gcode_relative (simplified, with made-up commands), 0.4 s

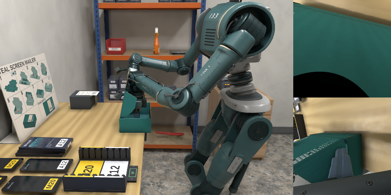R 475 -141 888, 13 70 -70, 15 -71 -69, 0. L 425 21 795, -1 0 -100, 1 -100 0, 70. Base. Camera 364 1082 1252, 1 -95 -30, -100 -1 0

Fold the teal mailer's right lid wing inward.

T1 G91 G1 X-4.7 Y45.3 Z4.2 A0.6 B-14.2 C0.2 S0.0
T2 G91 G1 X0.0 Y0.0 Z0.0 A0.0 B0.0 C0.0 S70.4
